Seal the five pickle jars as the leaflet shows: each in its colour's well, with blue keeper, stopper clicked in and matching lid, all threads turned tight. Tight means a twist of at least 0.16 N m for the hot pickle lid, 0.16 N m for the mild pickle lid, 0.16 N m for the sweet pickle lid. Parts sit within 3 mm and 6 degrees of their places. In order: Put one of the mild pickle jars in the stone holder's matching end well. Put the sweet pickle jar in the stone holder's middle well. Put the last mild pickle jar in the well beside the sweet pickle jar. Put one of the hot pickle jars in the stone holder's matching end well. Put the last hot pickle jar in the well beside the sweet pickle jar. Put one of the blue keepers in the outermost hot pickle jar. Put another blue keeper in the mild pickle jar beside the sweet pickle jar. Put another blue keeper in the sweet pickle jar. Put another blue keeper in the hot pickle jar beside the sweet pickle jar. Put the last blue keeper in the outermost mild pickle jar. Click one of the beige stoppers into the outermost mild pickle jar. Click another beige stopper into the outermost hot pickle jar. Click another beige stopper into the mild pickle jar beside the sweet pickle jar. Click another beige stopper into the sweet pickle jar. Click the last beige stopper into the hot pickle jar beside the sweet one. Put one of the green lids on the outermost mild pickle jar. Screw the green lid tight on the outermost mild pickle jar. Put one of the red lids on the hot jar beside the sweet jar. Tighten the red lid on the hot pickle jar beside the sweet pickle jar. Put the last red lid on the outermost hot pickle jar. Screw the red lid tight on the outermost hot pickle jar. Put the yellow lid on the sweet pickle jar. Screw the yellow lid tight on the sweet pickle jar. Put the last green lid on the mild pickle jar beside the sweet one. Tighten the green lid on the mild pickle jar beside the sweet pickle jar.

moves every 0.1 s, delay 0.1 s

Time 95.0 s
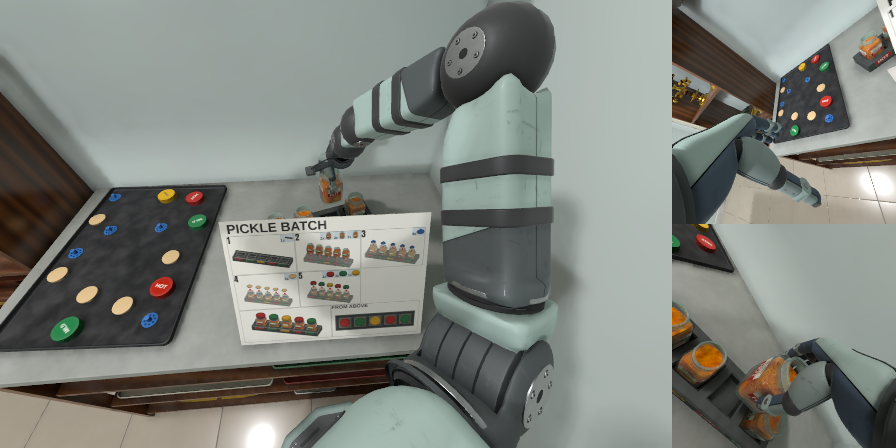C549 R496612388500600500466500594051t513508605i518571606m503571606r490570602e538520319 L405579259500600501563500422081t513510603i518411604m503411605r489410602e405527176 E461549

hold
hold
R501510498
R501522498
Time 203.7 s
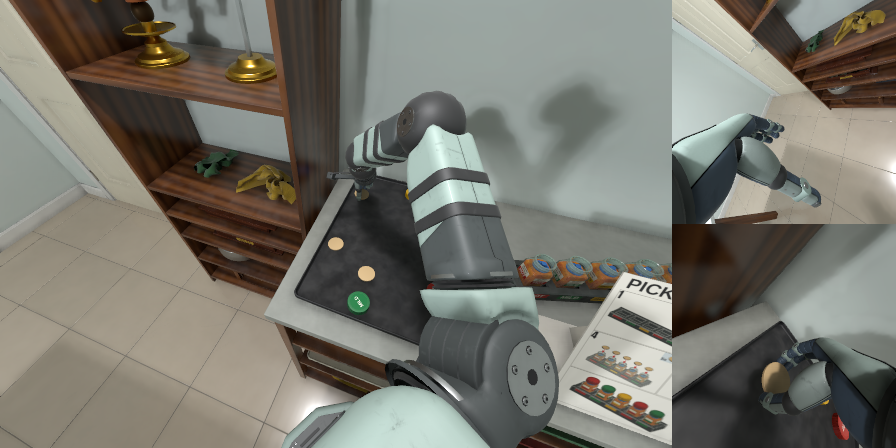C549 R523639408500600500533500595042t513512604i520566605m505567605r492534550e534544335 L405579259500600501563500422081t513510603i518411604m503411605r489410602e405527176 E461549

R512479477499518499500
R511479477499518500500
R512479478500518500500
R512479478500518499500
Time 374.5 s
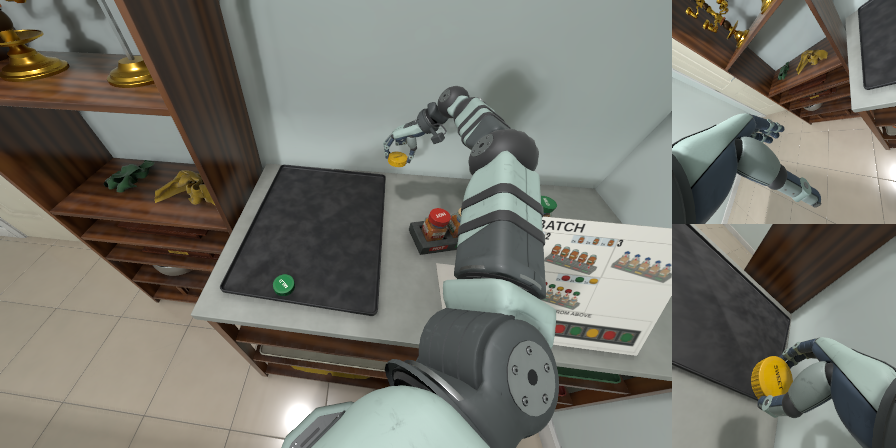C549 R548612416499600500411500545049t512508604i520570605m505569605r492536547e560559338 L405579259500600500563500422081t513510603i518411604m503411605r489410602e403527175 E461549

B445478453
B452481459
R496499499500500499500 B460484465
B472489475
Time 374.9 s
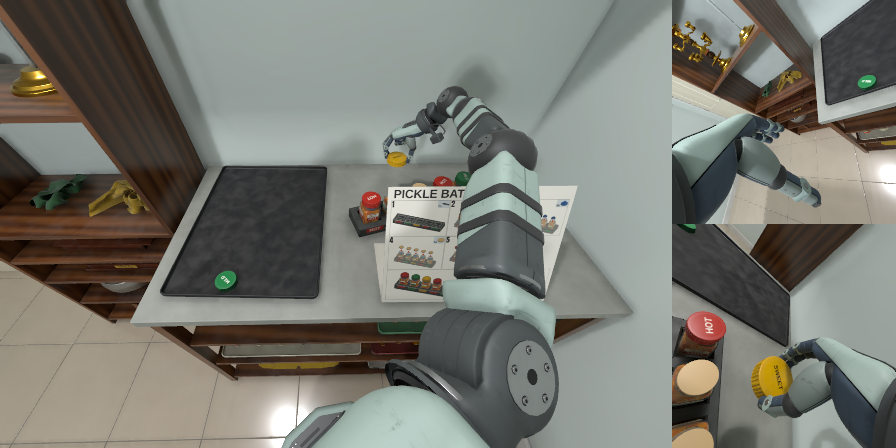C549 R547612416499600500411499545049t512508604i520570605m505569605r492536547e560559337 L404579259500600500563500422081t513510603i518411604m503411605r489410602e402528176 E461549

B483493485
hold
hold
hold
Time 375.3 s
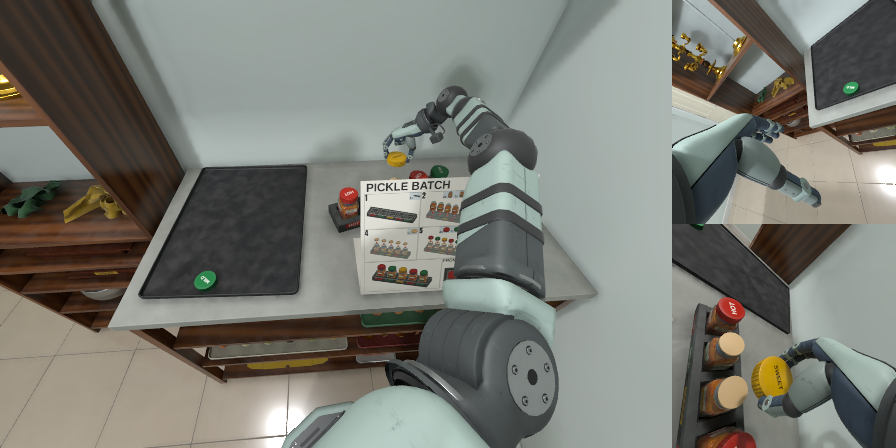C549 R547611416499600500411500545049t512508604i520570605m505569605r492536547e564558336 L404579259500600501563501422081t513510603i518411604m503411605r489410602e404528176 E461549

hold
hold
hold
hold
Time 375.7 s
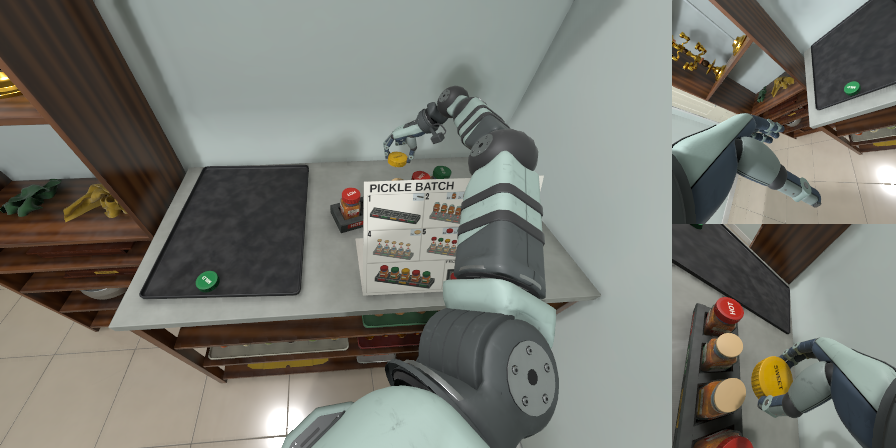C549 R548612416500600500411500545049t512508604i520570605m505569605r492536547e565559335 L405579259500600500563500422081t513510603i518411604m503411605r489410602e405527176 E461549

hold
hold
hold
R503507494
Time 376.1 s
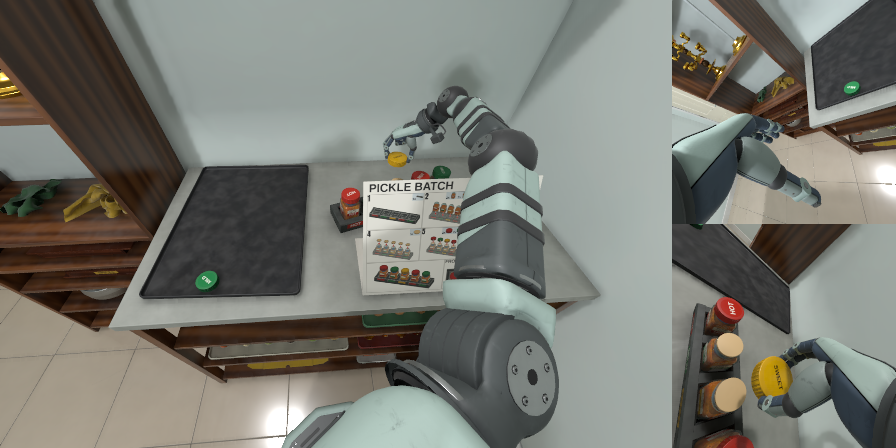C549 R548612416500600500411500545049t512508604i520570605m505569605r492536547e565559335 L405579259500600500563500422081t513510603i518411604m503411605r489410602e405527176 E461549

R505515489
R507523486
R507526486t502518498m500491499
R505525490
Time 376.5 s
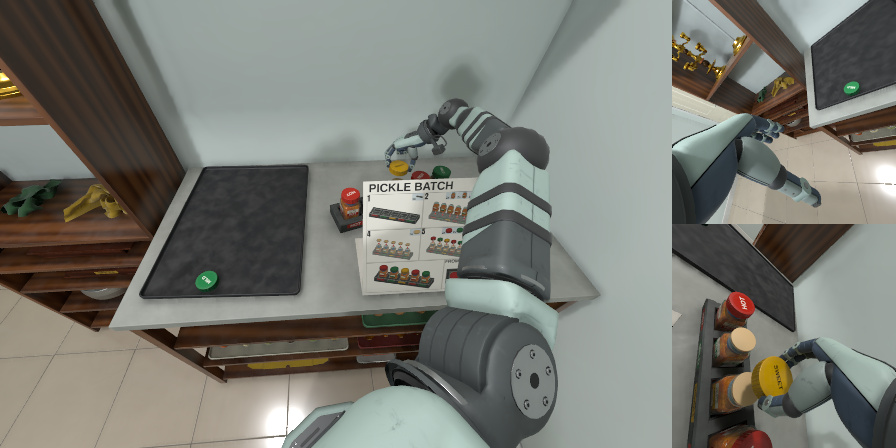C549 R550619413500600500411500545049t512508604i520570605m505569605r492536547e568557334 L405579259500600501563500422081t513510603i518411604m503411605r489410602e405527176 E461549

R502521494
R500516497
R500511498
R500505499
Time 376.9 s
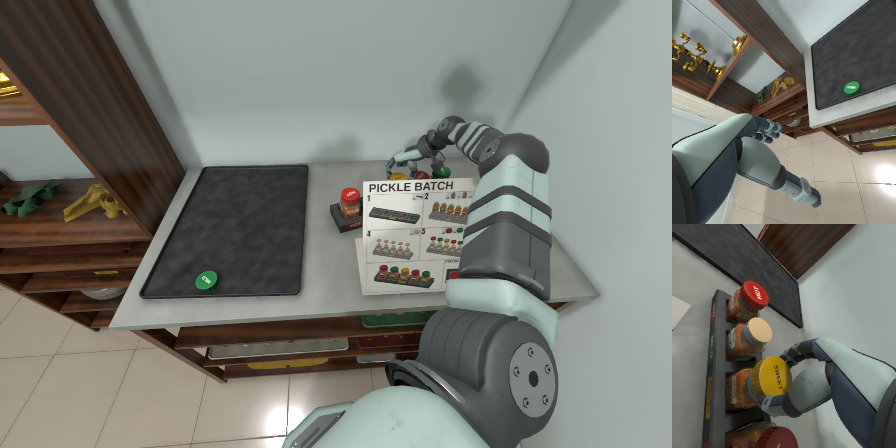C549 R551628411500600500411500545049t513508604i520570605m505569605r492536547e569559334 L405579259500600500563500422081t513510603i518411604m503411605r489410602e405527176 E461549

hold
hold
hold
R499501498
R499503498
